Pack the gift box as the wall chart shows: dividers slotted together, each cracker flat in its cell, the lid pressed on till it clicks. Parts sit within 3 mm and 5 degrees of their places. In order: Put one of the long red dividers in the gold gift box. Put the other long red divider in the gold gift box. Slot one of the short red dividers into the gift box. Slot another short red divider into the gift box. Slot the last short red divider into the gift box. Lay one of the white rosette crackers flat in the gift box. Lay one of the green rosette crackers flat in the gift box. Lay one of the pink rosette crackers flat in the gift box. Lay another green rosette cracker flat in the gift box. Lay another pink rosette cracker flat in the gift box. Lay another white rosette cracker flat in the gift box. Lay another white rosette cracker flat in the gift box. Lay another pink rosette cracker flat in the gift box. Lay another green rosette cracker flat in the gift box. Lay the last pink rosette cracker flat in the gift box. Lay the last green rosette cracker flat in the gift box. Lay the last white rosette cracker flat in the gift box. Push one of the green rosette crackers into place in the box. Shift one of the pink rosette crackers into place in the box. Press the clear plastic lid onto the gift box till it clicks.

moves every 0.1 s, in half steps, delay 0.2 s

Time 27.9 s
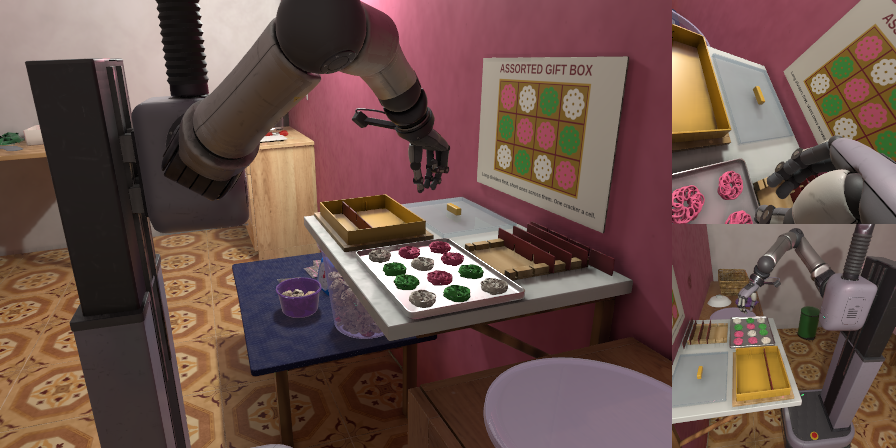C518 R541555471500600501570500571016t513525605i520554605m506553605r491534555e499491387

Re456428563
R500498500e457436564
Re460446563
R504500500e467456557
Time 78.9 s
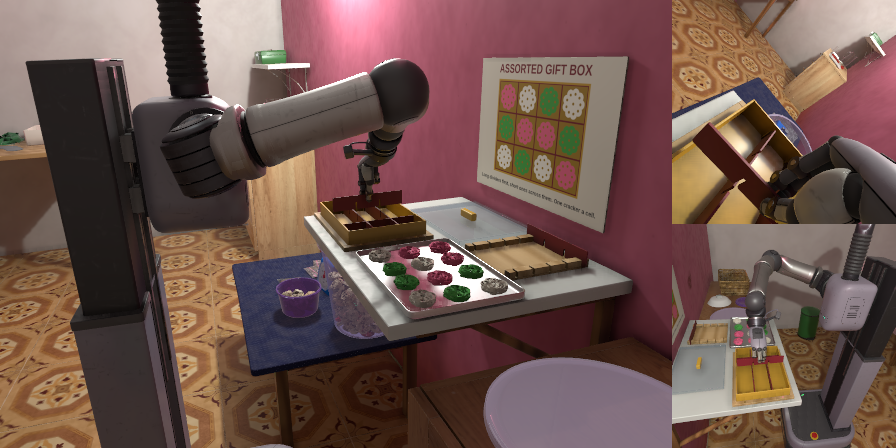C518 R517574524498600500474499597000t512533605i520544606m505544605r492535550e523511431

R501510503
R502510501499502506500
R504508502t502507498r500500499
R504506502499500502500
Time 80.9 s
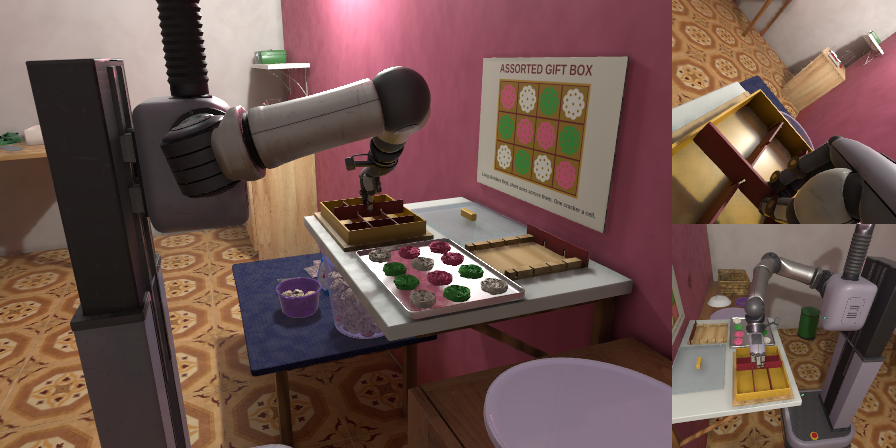C518 R517580525498600502475498597000t512533605i520544606m505544606r492535549e523514432

R500510500500496500500
R499510502e503514504
R499514502e503514504
R499516502e503514504
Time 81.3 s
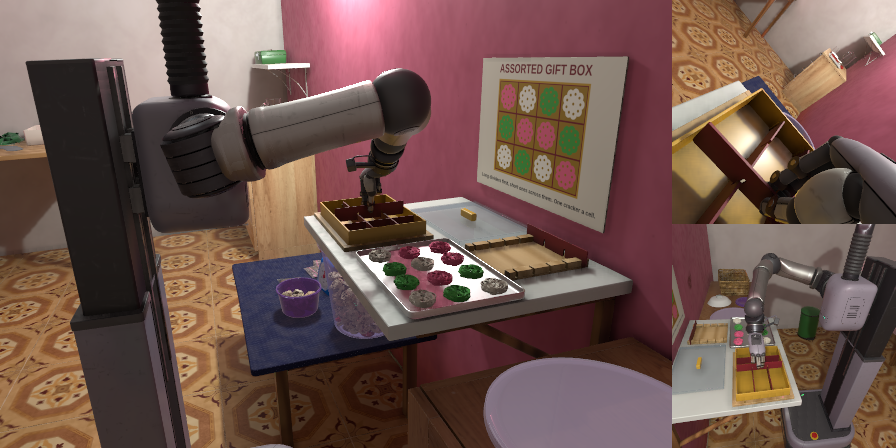C518 R518581524498600502474498596000t512533605i520544606m505544606r492535549e524515432

R499518502e502510501
R497516501e501508503
R497514501e501506503
Rt501506498i499497499m500497499e501506503
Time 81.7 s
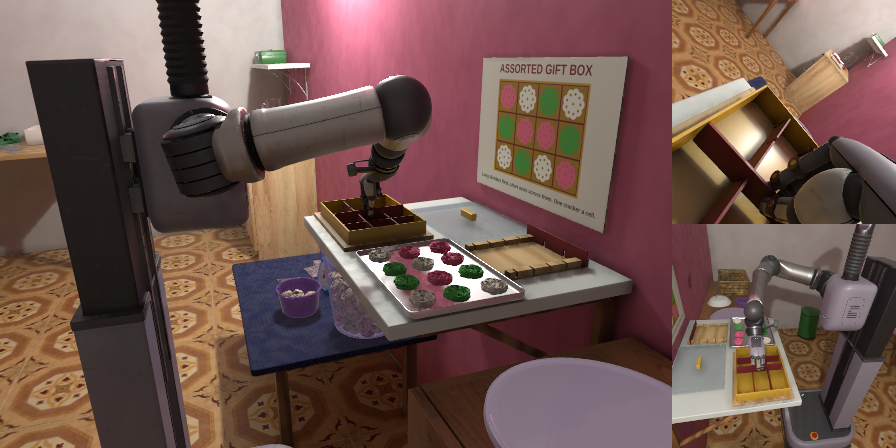C518 R518583525498600502473498596000t512533605i520544606m505544606r492535549e524517432

R500504500t500502500i500499500m500499500
Rt500499500i500501500m500501500
Rt500498500i500502500m500502500
Rt500497500i500506501m500503500
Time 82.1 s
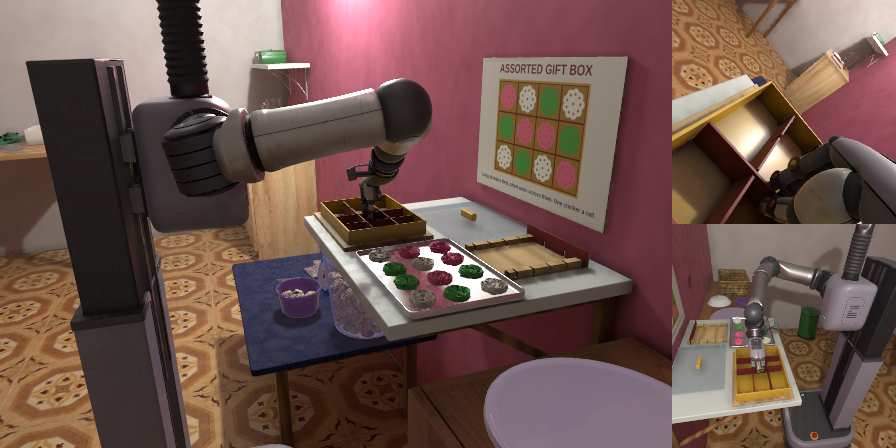C518 R518585525498600502473498596000t512532605i520544606m506545606r492535549e524518432

Rt500496500i501508501m500505500
R497500501t500493500i501511499m500507500r500499503
Rt500496499i500508499m500505499r500499504
Rr500499505
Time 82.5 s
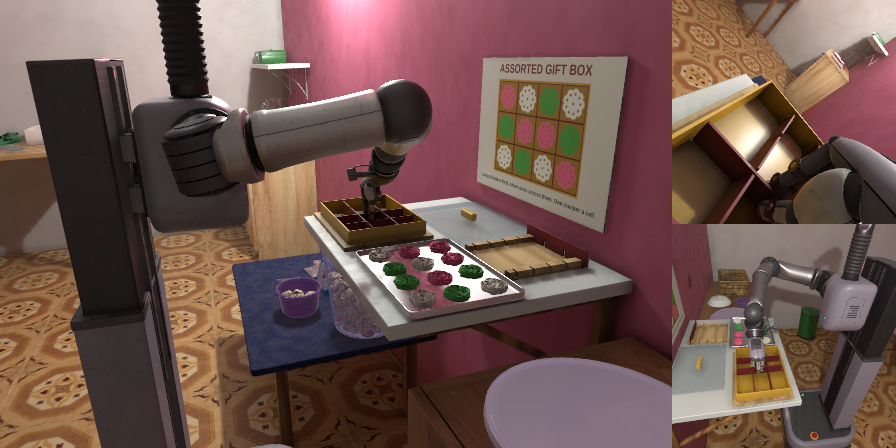C518 R518586525498600502473498596005t512529605i520546607m506548606r492535549e524518432

Ri500501499
Rr500500502
Rr500500501
Rr500500501
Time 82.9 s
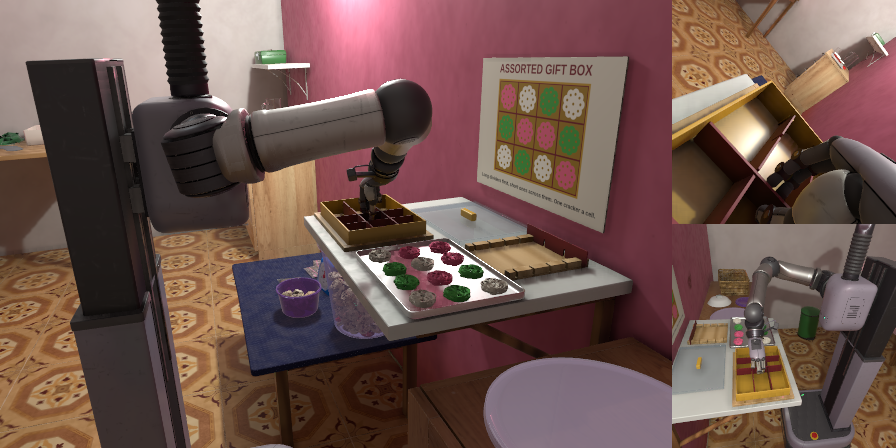C518 R518586525498600502473498596015t512526604i520553605m506553605r492534554e524518432

hold
hold
R500478500
R501456498500502500500
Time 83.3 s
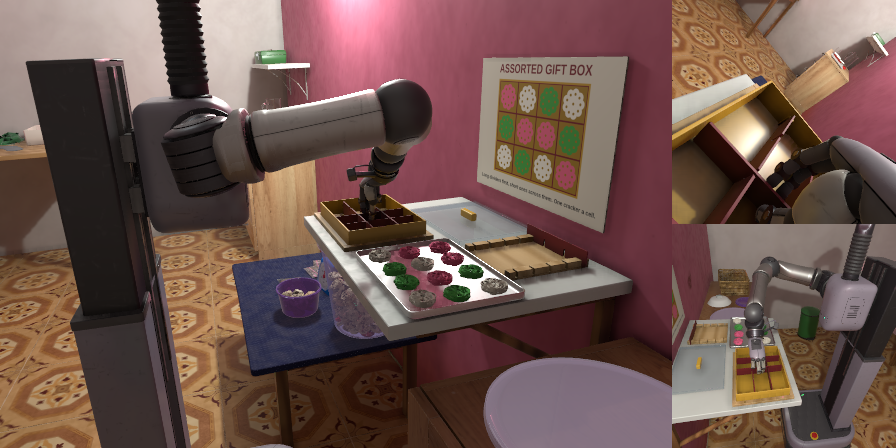C518 R518586525498600502473498596014t512526604i520553605m506553605r492534555e524518432

R516438490501514498500
R532436480501528498500
R559452467504540497500
R576474455504544497500e490462453
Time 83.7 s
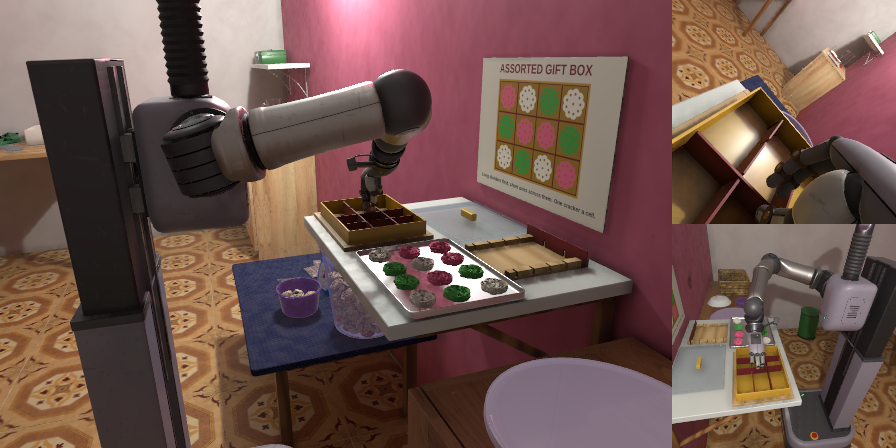C518 R519579524499600502477498597014t512526604i520553605m506553605r492534555e523514431

R588490448504546497500e491474451
R594496446504548497500
R594498446504548497500
R593498448504548497500
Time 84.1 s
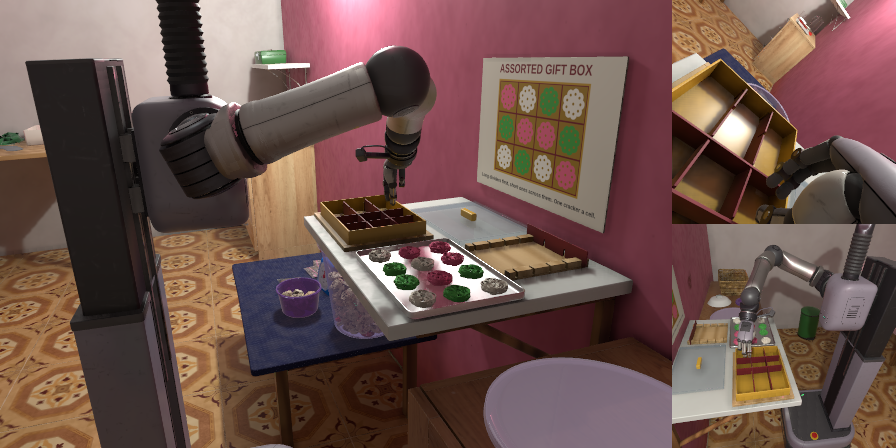C518 R532574516501600504502496600014t512526604i520553605m506553605r492534555e522507423

R593498448504548497500
R593498448502548496500
R594498446502548496500e488476492
R591498447502546496500
